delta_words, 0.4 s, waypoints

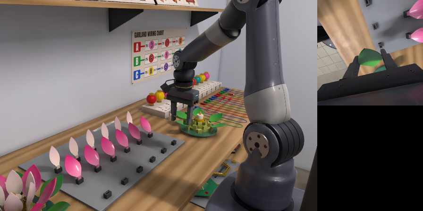R 99 388 917, 1 100 0, -81 0 58, 55. Base. Camera 525, 1 34 94, 100 -4 0

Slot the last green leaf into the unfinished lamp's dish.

R right 83 down 43 away 90 ccw 29 close 4 B500500500
